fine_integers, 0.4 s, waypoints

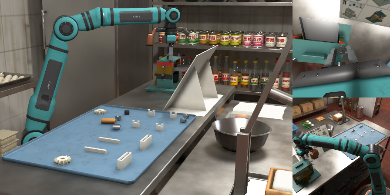R 606 484 190, 0 0 -100, 46 -89 0, 34. Base. Camera 1422 -1436 495, -43 87 -25, 89 45 0
60579,48372,18967,-30507,-7387,-51,3362,0,0,0

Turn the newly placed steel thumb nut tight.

60626,48399,19006,-30415,-7788,-31,0,4,-13,3
